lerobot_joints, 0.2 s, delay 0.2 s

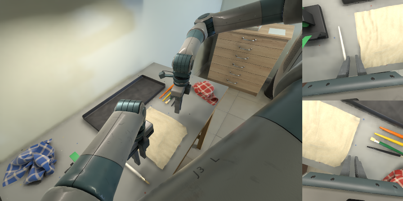R joints 71 10 -101 111 -113 84 92, 424 54 838, 0 0 -100, 22 -98 0, 16. L joints 62 70 -92 127 64 -74 -119, 410 365 837, 0 0 -100, -2 -100 0, 22. Torso joints 774. Base. Camera 194 531 1378, 48 -56 -67, -79 -61 -5
{"right_j1.pos": 71.2, "right_j2.pos": 9.6, "right_j3.pos": -101.0, "right_j4.pos": 110.8, "right_j5.pos": -112.7, "right_j6.pos": 83.8, "right_j7.pos": 91.6, "right_grip.pos": 12, "left_j1.pos": 61.7, "left_j2.pos": 69.8, "left_j3.pos": -91.7, "left_j4.pos": 127.4, "left_j5.pos": 64.0, "left_j6.pos": -73.8, "left_j7.pos": -119.4, "left_grip.pos": 17, "t1.pos": 774.4, "forward.pos": 0.0, "left.pos": 0.0, "turn_left.pos": 0.0}

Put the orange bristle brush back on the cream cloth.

{"right_j1.pos": 75.1, "right_j2.pos": 15.8, "right_j3.pos": -102.6, "right_j4.pos": 113.8, "right_j5.pos": -110.3, "right_j6.pos": 80.8, "right_j7.pos": 69.8, "right_grip.pos": 15, "left_j1.pos": 63.2, "left_j2.pos": 71.0, "left_j3.pos": -90.9, "left_j4.pos": 126.1, "left_j5.pos": 66.7, "left_j6.pos": -74.4, "left_j7.pos": -122.5, "left_grip.pos": 21, "t1.pos": 774.5, "forward.pos": 0.0, "left.pos": 0.0, "turn_left.pos": 0.0}
